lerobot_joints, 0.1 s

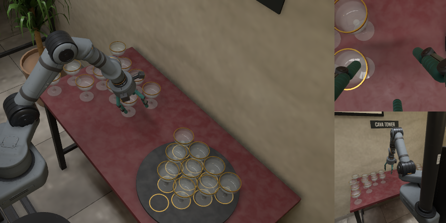R joints -44 55 32 109 6 20 126, 638 41 167, 39 -2 -92, 45 -87 20, 98. Torso joints 713. Base. Camera -74 -862 1416, 48 46 -75, 76 -65 8
{"j1.pos": -44.3, "j2.pos": 54.6, "j3.pos": 31.6, "j4.pos": 108.9, "j5.pos": 5.8, "j6.pos": 19.7, "j7.pos": 125.8, "grip.pos": 77, "t1.pos": 712.8, "forward.pos": 0.0, "left.pos": 0.0, "turn_left.pos": 0.0}

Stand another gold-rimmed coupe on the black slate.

{"j1.pos": -50.8, "j2.pos": 55.3, "j3.pos": 33.2, "j4.pos": 108.8, "j5.pos": 2.0, "j6.pos": 15.1, "j7.pos": 136.8, "grip.pos": 77, "t1.pos": 712.8, "forward.pos": 0.0, "left.pos": 0.2, "turn_left.pos": 0.0}
